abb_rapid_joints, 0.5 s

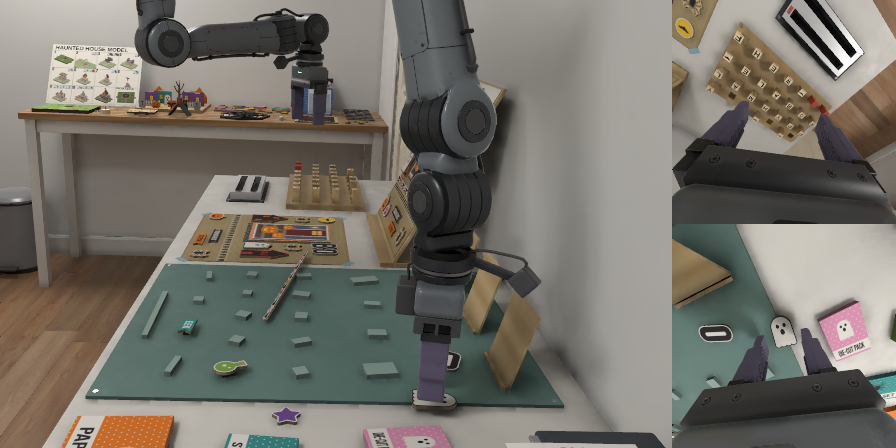R joints 2 77 -86 67 -6 10 -50, 75 -664 837, 0 0 -100, -66 -75 0, 47. L joints 0 0 2 101 0 -101 -2, 430 259 993, 0 0 -100, 0 100 0, 94. Torso joints 738. Base. Camera -387 -1173 1214, 52 81 -29, 85 -53 4
T_ROB_R: MoveAbsJ [2.3,76.9,-85.9,66.6,-6.4,10.2,-50.5], vmax, fine, tool0;
T_ROB_R: g_MoveTo 47.0;
T_ROB_L: MoveAbsJ [-0.2,0.0,1.9,101.4,-0.1,-101.2,-1.8], vmax, fine, tool0;
T_ROB_L: g_MoveTo 94.0;
Set_torso [738.2];
Set_base [0.0,0.0,0.0];

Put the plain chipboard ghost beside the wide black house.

T_ROB_R: MoveAbsJ [2.3,72.9,-85.8,61.4,-6.4,11.4,-50.9], vmax, fine, tool0;
Set_base [0.0,-0.1,0.0];
